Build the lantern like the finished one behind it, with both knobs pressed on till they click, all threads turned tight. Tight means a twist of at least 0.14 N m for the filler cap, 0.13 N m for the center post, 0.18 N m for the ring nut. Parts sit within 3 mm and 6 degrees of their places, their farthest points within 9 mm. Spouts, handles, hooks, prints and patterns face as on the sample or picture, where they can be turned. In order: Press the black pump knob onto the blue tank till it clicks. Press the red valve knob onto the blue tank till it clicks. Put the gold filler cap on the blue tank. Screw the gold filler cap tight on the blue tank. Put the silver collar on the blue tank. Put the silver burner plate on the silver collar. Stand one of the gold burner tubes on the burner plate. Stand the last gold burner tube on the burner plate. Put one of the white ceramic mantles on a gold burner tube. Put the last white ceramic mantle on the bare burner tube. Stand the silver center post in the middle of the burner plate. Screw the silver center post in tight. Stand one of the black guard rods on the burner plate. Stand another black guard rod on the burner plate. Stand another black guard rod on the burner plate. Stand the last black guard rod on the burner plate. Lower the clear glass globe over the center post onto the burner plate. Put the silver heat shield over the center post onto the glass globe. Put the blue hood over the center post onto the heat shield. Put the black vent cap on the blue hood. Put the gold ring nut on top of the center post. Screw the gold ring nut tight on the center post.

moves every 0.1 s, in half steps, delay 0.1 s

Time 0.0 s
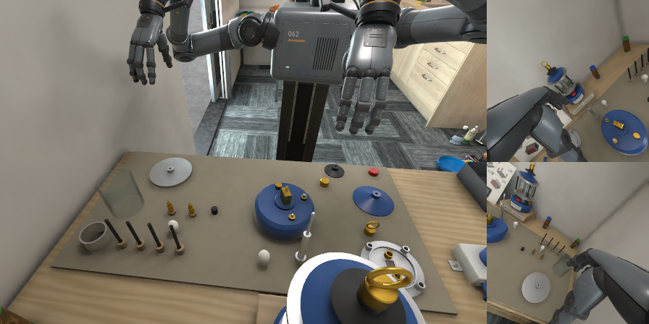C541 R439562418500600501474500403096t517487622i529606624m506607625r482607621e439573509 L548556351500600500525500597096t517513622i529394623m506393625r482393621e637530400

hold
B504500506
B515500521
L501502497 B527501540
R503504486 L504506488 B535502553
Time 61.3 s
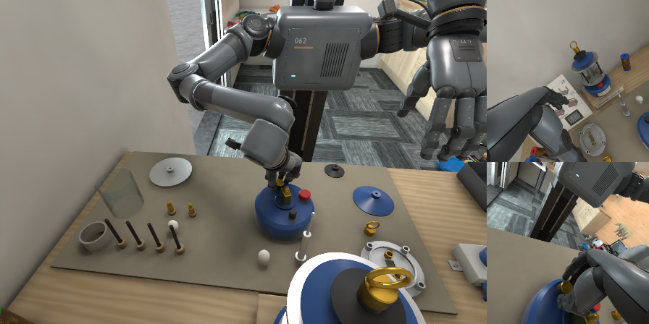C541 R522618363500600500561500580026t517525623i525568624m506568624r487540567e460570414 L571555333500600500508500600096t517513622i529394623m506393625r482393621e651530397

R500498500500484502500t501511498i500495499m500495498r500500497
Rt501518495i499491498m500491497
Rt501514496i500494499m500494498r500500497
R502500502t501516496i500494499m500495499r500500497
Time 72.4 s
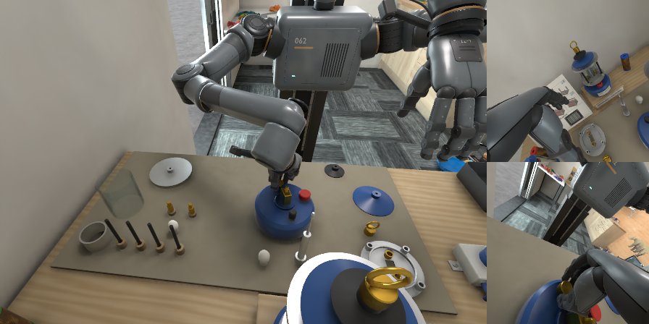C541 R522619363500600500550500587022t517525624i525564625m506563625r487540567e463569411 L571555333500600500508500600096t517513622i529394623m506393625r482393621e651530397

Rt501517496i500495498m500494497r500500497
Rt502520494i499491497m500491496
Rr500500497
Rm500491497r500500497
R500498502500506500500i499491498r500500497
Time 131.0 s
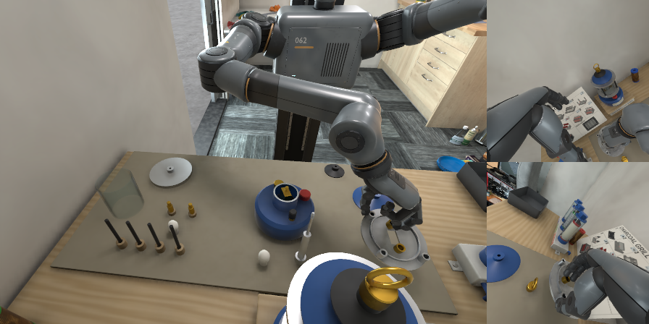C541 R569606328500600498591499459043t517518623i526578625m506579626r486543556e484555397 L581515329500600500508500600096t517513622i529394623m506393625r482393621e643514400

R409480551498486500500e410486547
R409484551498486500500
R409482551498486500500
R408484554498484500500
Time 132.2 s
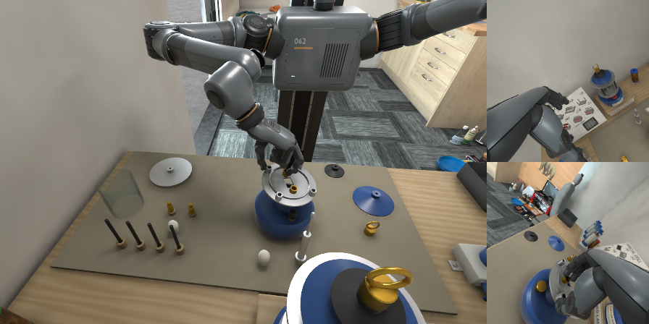C541 R517599357501600492599498486043t517518623i526578625m506579626r486543556e442547433 L581515330500600500508500600096t517513622i529394623m506393625r482393621e643515399

R500508500
hold
hold
hold
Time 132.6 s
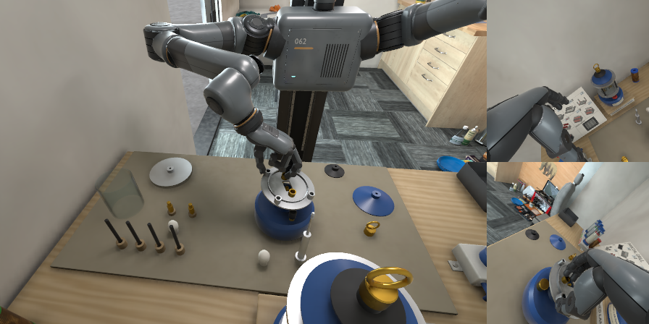C541 R517601357501600492599498486043t517518623i526578625m506579626r486543556e442548434 L581515329500600500508500600096t517513622i529394623m506393625r482393621e643515400

hold
hold
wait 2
R500510500501500494500
R498520498502498489500
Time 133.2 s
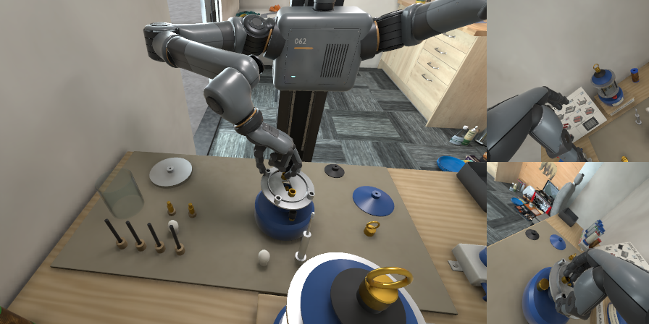C541 R517601357502600492599497486043t517518623i526578625m506579626r486543556e442548434 L581515329500600500508500600096t517513622i529394623m506393625r482393621e643515400

R498528498500498492500
R500528498499500496500
R500524502
R500522502
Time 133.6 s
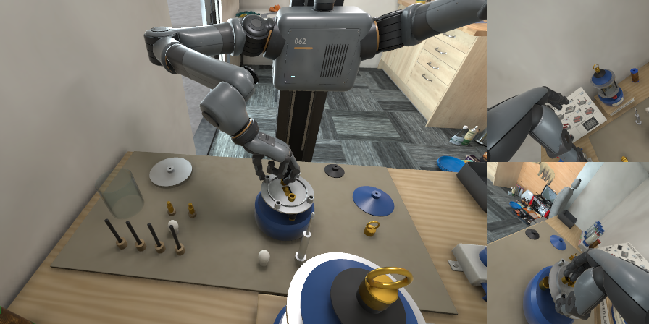C541 R517606357507599493599492487044t517518624i526577625m506578626r486543556e442551434 L581515330500600500508500600096t517513622i529394623m506393625r482393621e643515400

hold
hold
L501504494502500500500
L501502496
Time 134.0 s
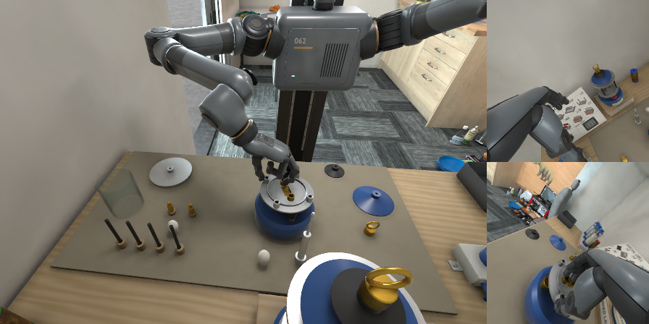C541 R517607357508599492599491486044t518517624i526577625m506578625r486543556e442551435 L581515330500600500508500600096t517513622i529394623m506393625r482393621e643515399

R500514498
R500512498
R500502498
R500492498
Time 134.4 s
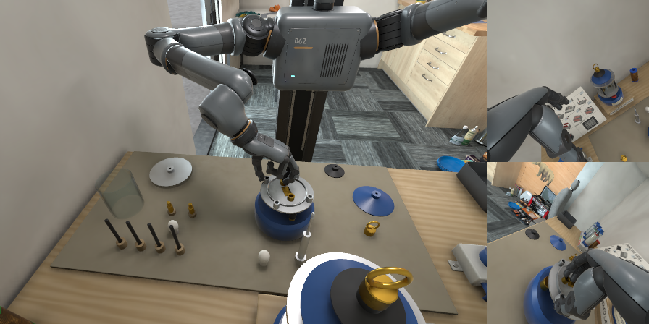C541 R517607357508599492599491486044t518517624i526577625m506578625r486543556e442551435 L581515330500600500508500600096t517513622i529394623m506393625r482393621e643515399

R502490498
hold
hold
hold
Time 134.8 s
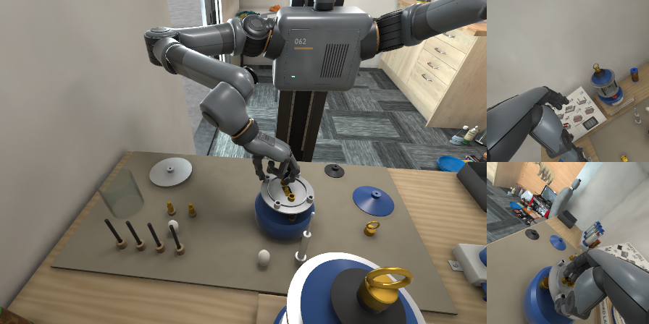C541 R517606357507600493599492487044t518517624i526577625m506578626r486543556e442551434 L581515329500600500508500600096t517513622i529394623m506393625r482393621e643515400

R498498502 L498500500
hold
hold
hold
R500504500500500502500
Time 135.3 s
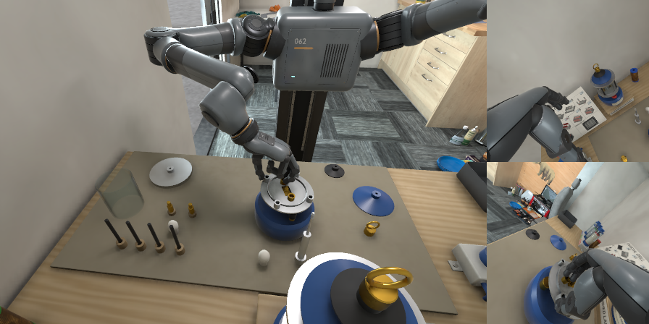C541 R517606357506600493599493487044t517518624i526577625m506578626r486543556e442551434 L581515329500600500508500600096t517513622i529394623m506393625r482393621e643515399

R500508500503500503500 L502500502
R498510500
R498514500
R498514500
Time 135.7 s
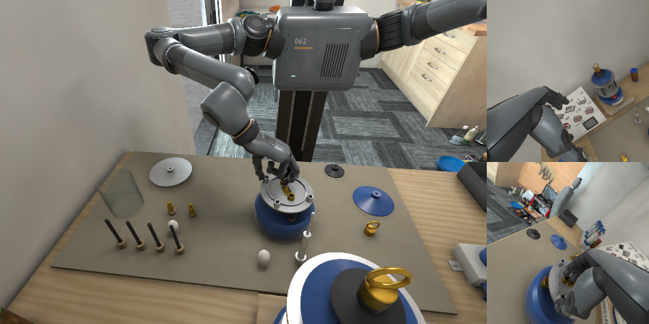C541 R517607357506600494599493487044t518517624i526577625m506578625r486543556e442551434 L581515330500600500508500600096t517513622i529394623m506393625r482393621e643515399

hold
hold
R498500500
R498488500
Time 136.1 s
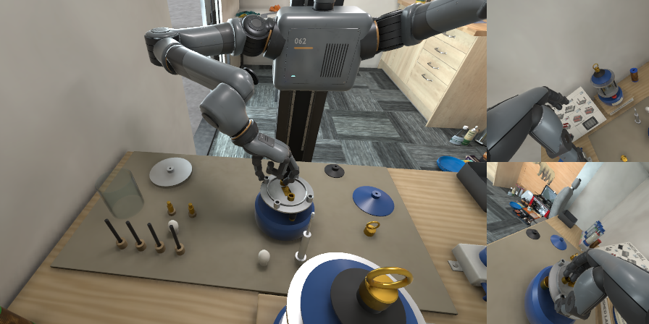C541 R517607357507600493599493486044t518517624i526577625m506578625r486543556e442551434 L581515330500600500508500600096t517513622i529394623m506393625r482393621e643515399

R500488500
hold
hold
hold
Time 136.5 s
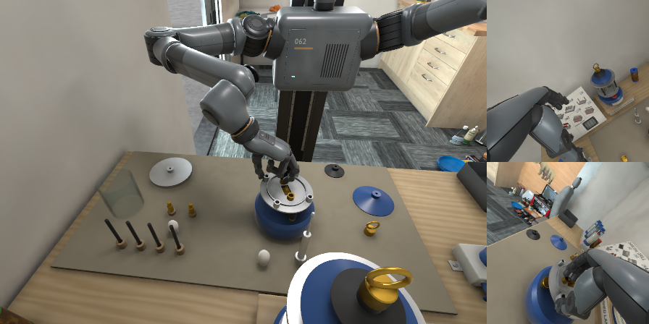C541 R517606357505600494599494486044t517518624i526577625m506578626r486543556e442551434 L581515329500600500508500600096t517513622i529394623m506393625r482393621e643515399

hold
hold
hold
hold
R502504500
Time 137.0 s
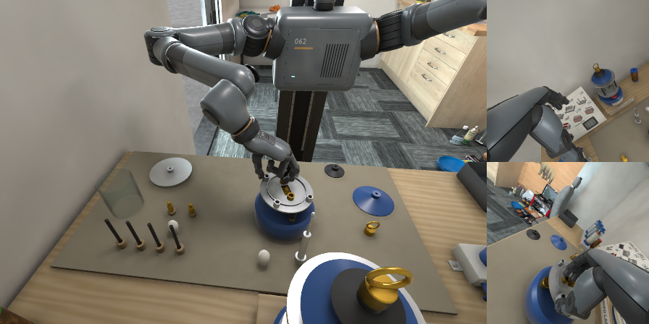C541 R517606357505600494599495486044t517518624i526577625m506578626r486543556e442551434 L581515329500600500508500600096t517513622i529394623m506393625r482393621e643515399

R502510498500502498500e501500496
R502514498e501500496
R500516498
hold
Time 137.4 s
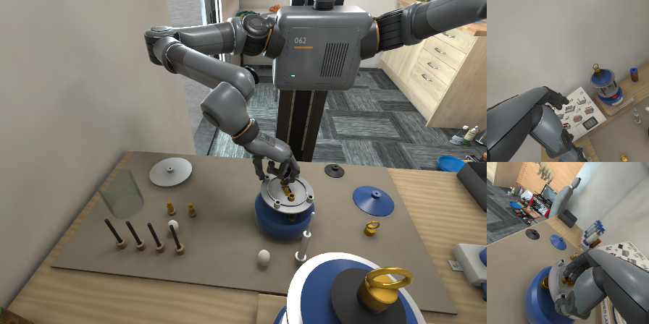C541 R517607357506600494599493486044t518517624i526577625m506578625r486543556e442550434 L581515330500600500508500600096t517513622i529394623m506393625r482393621e643514399

hold
hold
hold
R500498498
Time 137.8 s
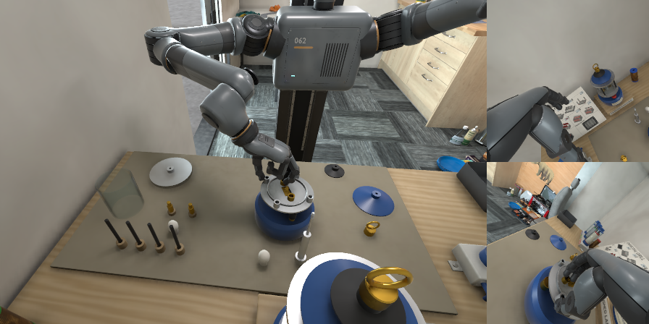C541 R517607357507600494599492486044t518517624i526577625m506578625r486543556e442551434 L581515330500600500508500600096t517513622i529394623m506393625r482393621e643515399

R500488498
R500488498
R500492500
hold
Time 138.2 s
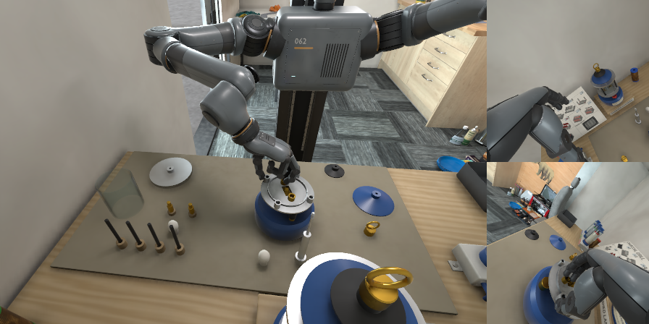C541 R517606357506600494599493486044t517518624i526577625m506578626r486543556e442550434 L581516329500600500508500600096t517513622i529394623m506393625r482393621e643515399

hold
hold
L500500498
hold
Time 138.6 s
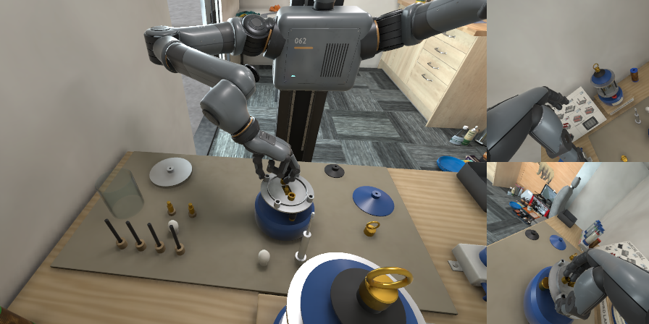C541 R517605357505600494599494486044t517518624i526577625m506578626r486543556e442550434 L581515330500600500508500600096t517513622i529394623m506393625r482393621e643515399

L500500502
hold
hold
hold
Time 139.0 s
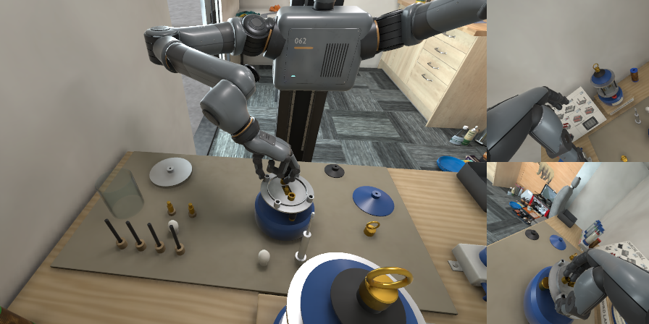C541 R517605357505600494599494486044t517518624i526577625m506578626r486543556e442550434 L581515330500600500508500600096t517513622i529394623m506393625r482393621e643515399

hold
R497504503
R495510505502500498500
R497514505
R498514502
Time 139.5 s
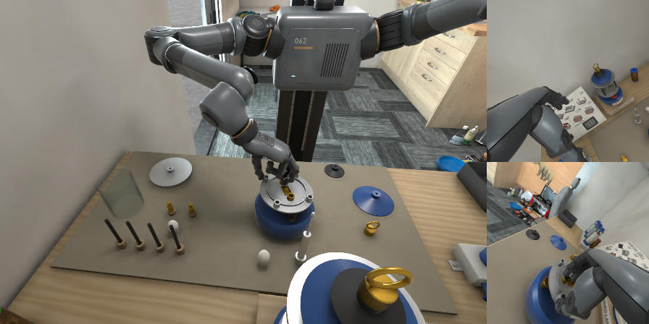C541 R517607357507600495599493486044t517518624i526577625m506578626r486543556e442550434 L581515330500600500508500600096t517513622i529394623m506393625r482393621e643515399

hold
R498510500
hold
hold
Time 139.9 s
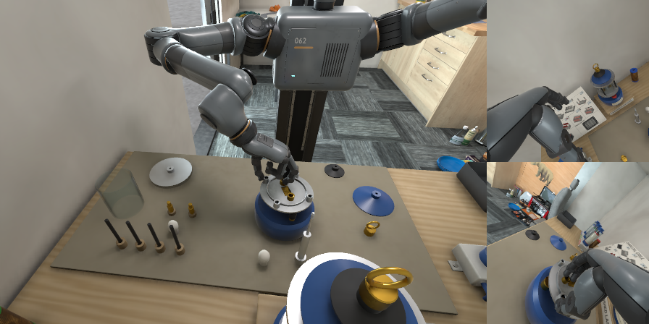C541 R517607357508600494599491486044t517517624i526577625m506578625r486543556e442551434 L581515330500600500508500600096t517513622i529394623m506393625r482393621e643515399

R498496500
R498486500
R500486500
hold
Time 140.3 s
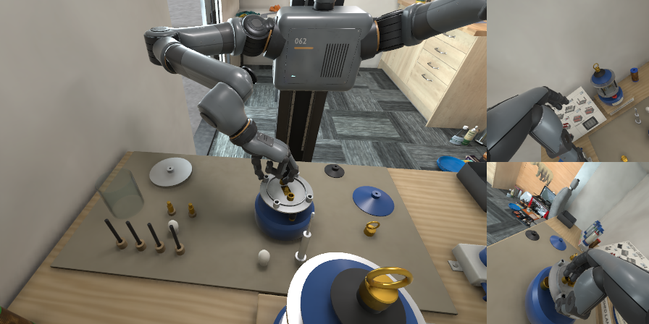C541 R516606357507600495599492485044t517518624i526577625m506578626r486543556e442551434 L581516329500600500508500600096t517513622i529394623m506393625r482393621e643515399

R500496502500500502500
hold
hold
hold
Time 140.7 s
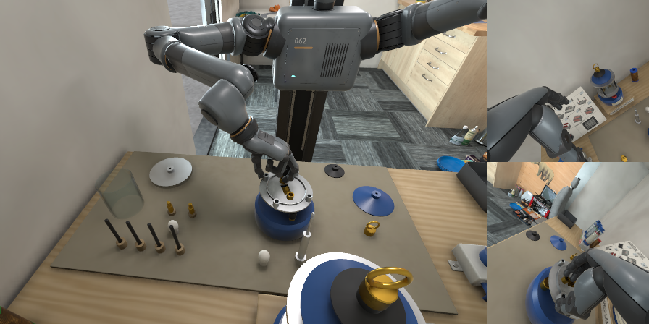C541 R516605357506600496599494485044t517518624i526577625m506578626r486543556e442550434 L581515330500600500508500600096t517513622i529394623m506393625r482393621e643515399

hold
hold
R500498502
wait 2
R502506500
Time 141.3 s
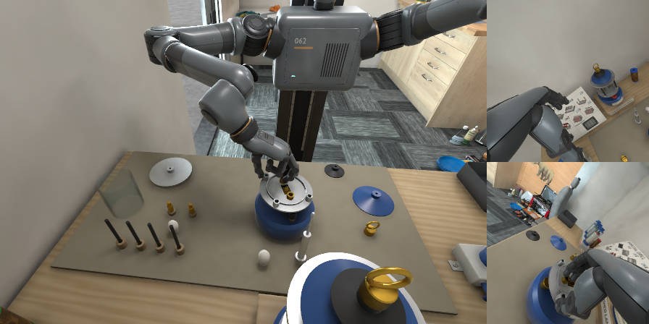C541 R516605357506600496599494485044t517518624i526577625m506578626r486543556e442550434 L581515330500600500508500600096t517513622i529394623m506393625r482393621e643515399

R504512501
R502514502
R500514502
hold
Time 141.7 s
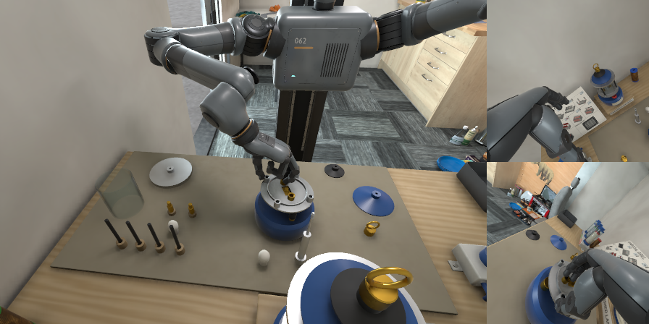C541 R517607357506600495599493485044t517518624i526577625m506578625r486543556e442551434 L581515330500600500508500600096t517513622i529394623m506393625r482393621e643515399

hold
hold
R500498500 L502500498
R500488502
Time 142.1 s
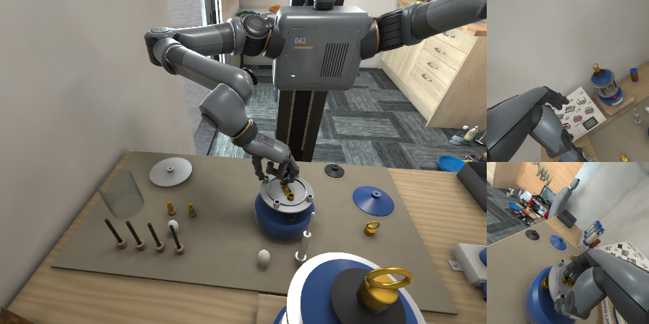C541 R517607357507600495599492485044t518517624i526577625m506578625r486543556e442551434 L581515330500600500508500600096t517513622i529394623m506393625r482393621e643515399

R500486502
R500490502
hold
hold
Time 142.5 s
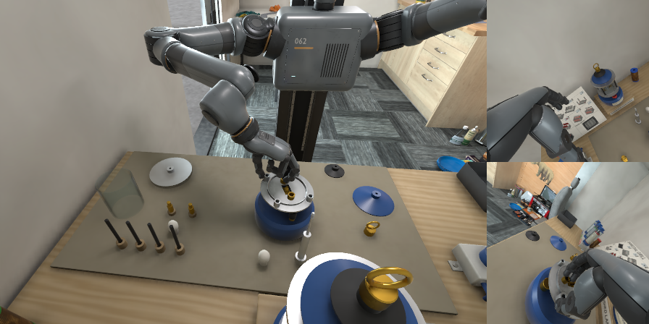C541 R517605357506600496599493485044t517518624i526577625m506578626r486543556e442551434 L581515329500600500508500600096t517513622i529394623m506393625r482393621e643515399

hold
hold
hold
hold
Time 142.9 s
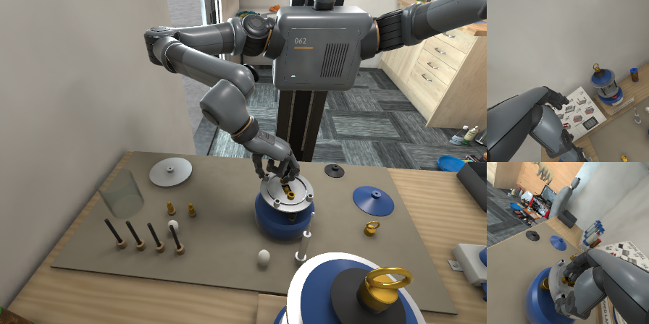C541 R517605357506600496599494485044t517518624i526577625m506578626r486543556e442550434 L581515329500600500508500600096t517513622i529394623m506393625r482393621e643515399

R498504498
R497512495500498498500
R497516495
R498514498
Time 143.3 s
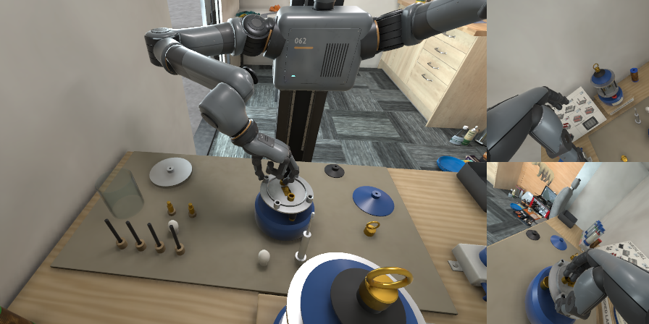C541 R517607357507600496599493486044t517518624i526577625m506578626r486543556e442551434 L581515330500600500508500600096t517513622i529394623m506393625r482393621e643515399

R498512498
hold
R498510498500500502500
R498510498
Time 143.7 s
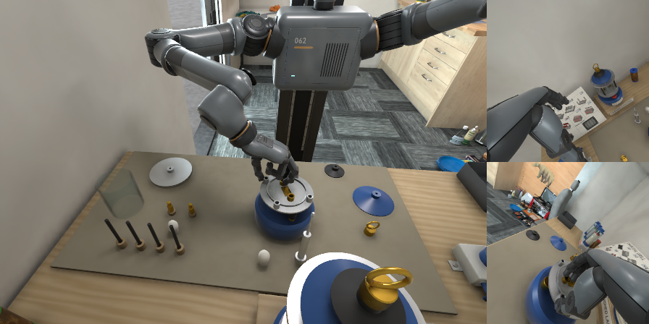C541 R517607357508600495599491487044t518517624i526577625m506578625r486543556e442552434 L581515330500600500508500600096t517513622i529394623m506393625r482393621e643515399

hold
hold
R500504500
R500500500m500487496e502490498
Rt500515497i499492499m500492497r500499503
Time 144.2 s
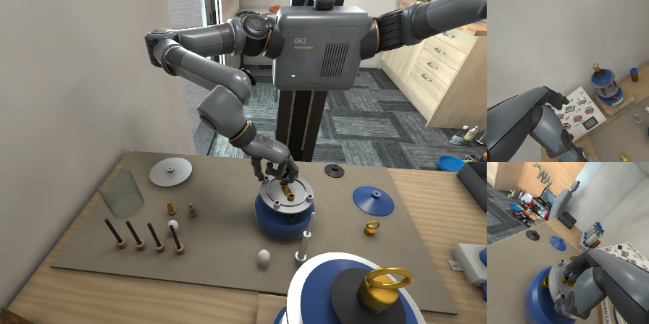C541 R517607357508600495599491487044t518518624i526577625m506578625r486543556e442552434 L581515330500600500508500600096t517513622i529394623m506393625r482393621e643515399

Rt499501500i500502500m500501499r500497506
Rt499491500i501508500m500507499r500499507
R500500500t499489500i501509500m500508500r500499508
Ri501509500m500507500
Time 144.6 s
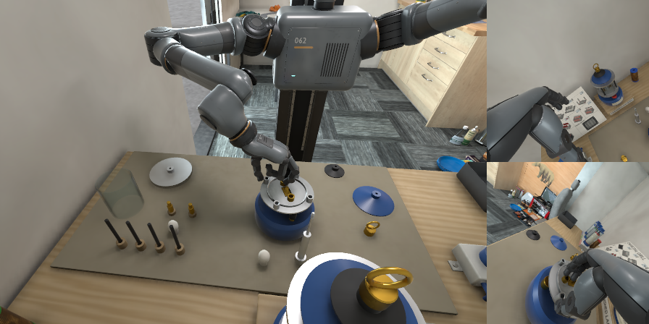C541 R516607357507600495599492487051t517514624i527581625m506582625r487541562e442551434 L581515330500600500508500600096t517513622i529394623m506393625r482393621e643514399

Rt500496500i500503500m500503500
hold
hold
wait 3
R500478500
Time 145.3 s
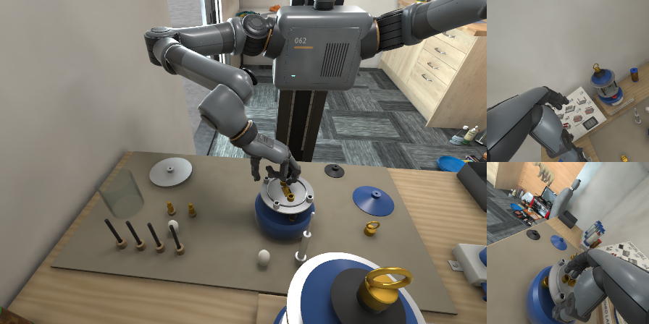C541 R517607357507600495599492487063t517507624i527587625m506586625r487541567e442551434 L581515330500600500508500600096t517513622i529394623m506393625r482393621e643514399

R492456500t500502500i500499500m500497500
R465456498500496502500t500507500i499494500m500492500
R436474496502492502500t500511500i499490500m500488500
R414504491502492502500t500510500i499490500m500488500
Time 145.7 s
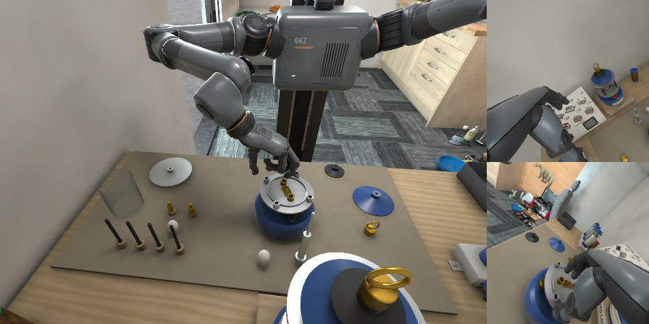C541 R513600357506600495599493488059t517509624i527585625m506584625r487541567e442548435 L581515330500600500508500600096t517513622i529394623m506393625r482393621e643514399

R403534489502490502500t500510500i499490500m500495500
R399544488502490502500t500502500m500496500e497512507
R399546490502490502500t500503500e500510498
R401546490503490503500t500502499i500497499m500497499e502514491
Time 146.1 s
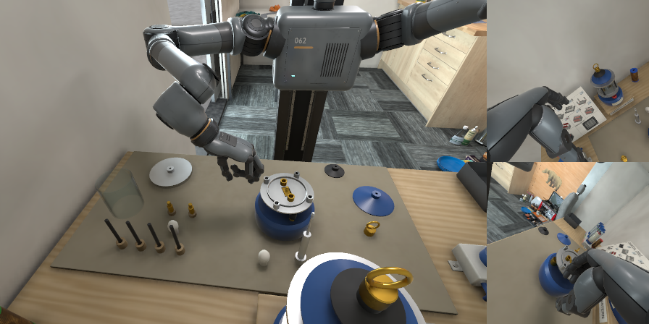C541 R493605355506600497600494495036t517520624i526573625m506573625r487541567e440550437 L581515330500600500508500600096t517513622i529394623m506393625r482393621e643515399

R403544489503490503500t501510498i500494499m500494499r500500498
R408542490503490503500t500501500i500500499m500499500r500499500
R418538492501492504500i500502500m500501500
R437530494501494504500r500500501
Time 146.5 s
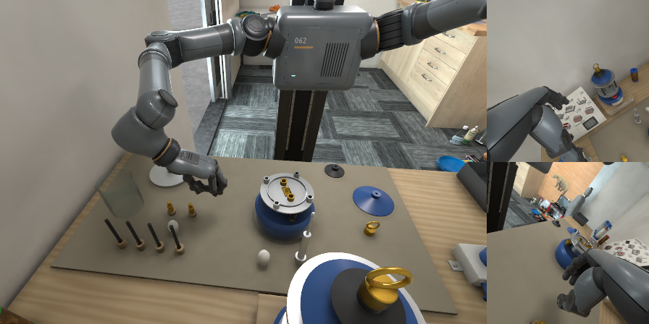C541 R472615353505600499600495502026t517526623i525568624m506568624r487541566e442554435 L581515330500600500508500600096t517513622i529394623m506393625r482393621e643514399

R456518496500496502500
R477508497
hold
hold
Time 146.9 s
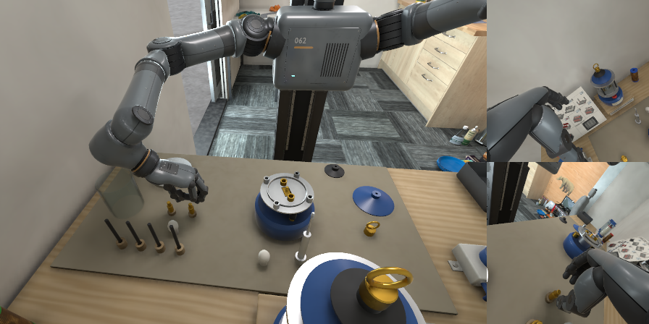C541 R462619352504600500600496505032t517522624i526571624m506571624r487540567e443557432 L581515329500600500508500600096t517513622i529394623m506393625r482393621e643514399

hold
hold
hold
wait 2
R500516502
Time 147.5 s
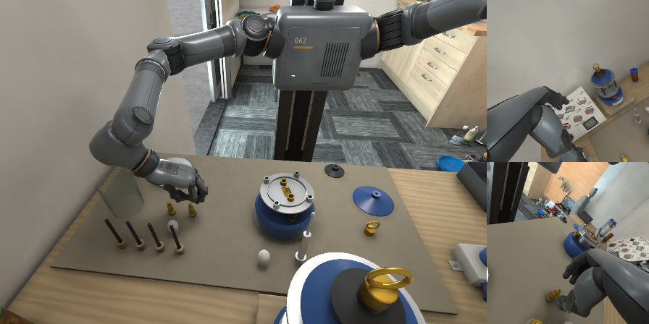C541 R462619352504600500600496505032t517522624i526571624m506571624r487540567e443557432 L581515330500600500508500600096t517513622i529394623m506393625r482393621e643514399

R500532502
R500540502
R500540500500498500500t500503499i500498500m500498500e506510490
R500534500t500505499i500499500m500499500
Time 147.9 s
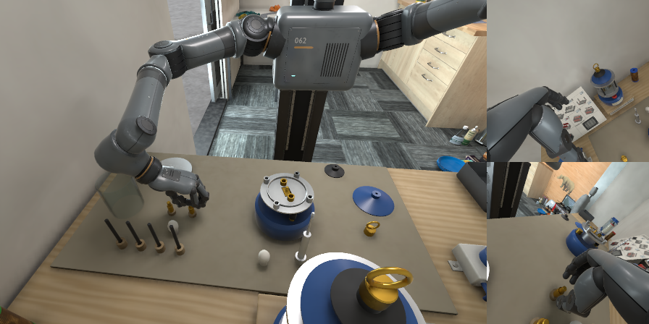C541 R462626352504600500600496506032t517522624i526571624m506571624r487540567e443559432 L581515330500600500508500600096t517513622i529394623m506393625r482393621e643514399

R500524500500500500500t501509499i500497500m500498500r500500498
R500514502t501500500i500501500m500501500r500499500
R500504500t500503500i500497500m500498500r500500499
Rt500496500i500499500m500499500r500500501
